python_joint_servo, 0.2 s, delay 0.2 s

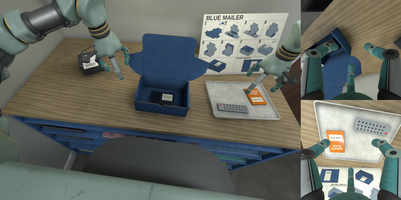R joints 91 53 -95 76 -120 103 99, 556 -407 975, -1 1 -100, 31 95 1, 114, tips 0 -65 147, 56 32 147, -56 33 147. L joints 88 44 -76 107 -125 115 112, 491 189 1057, 5 -14 -99, 5 99 -14, 74, tips 0 46 146, 39 -23 146, -39 -22 146. Torso joints 410. Base. Head 7 55. Camera 98 8 1434, 57 7 -82, 13 -99 0
right.servo_j([1.583, 0.919, -1.659, 1.321, -2.101, 1.805, 1.720])
right.gripper.move(0.114)
right.move_thumb(0.000, -0.065, 0.147)
right.move_index(0.056, 0.032, 0.147)
right.move_middle(-0.056, 0.033, 0.147)
left.servo_j([1.530, 0.769, -1.319, 1.861, -2.186, 2.015, 1.953])
left.gripper.move(0.074)
left.move_thumb(0.000, 0.046, 0.146)
left.move_index(0.039, -0.023, 0.146)
left.move_middle(-0.039, -0.022, 0.146)
torso.move(0.410)
base.move(0.000, 0.000, 0.000)
head.move(0.128, 0.959)

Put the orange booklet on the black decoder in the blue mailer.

right.servo_j([1.571, 0.859, -1.673, 1.001, -2.071, 1.784, 1.511])
right.move_thumb(0.000, -0.064, 0.147)
left.servo_j([1.531, 0.770, -1.318, 1.863, -2.186, 2.016, 1.954])
left.move_index(0.038, -0.023, 0.146)
head.move(0.130, 0.958)
